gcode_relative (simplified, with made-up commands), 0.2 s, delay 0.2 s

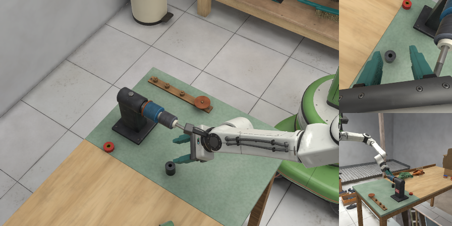R 756 -330 129, 25 -68 -69, -79 -56 26, 51. Base. Camera 1308 82 1256, -47 -37 -80, -58 82 -4

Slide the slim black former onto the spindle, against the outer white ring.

G91 G1 X1.7 Y-0.8 Z-9.3 A1.6 B-3.5 C-3.9 S51.4
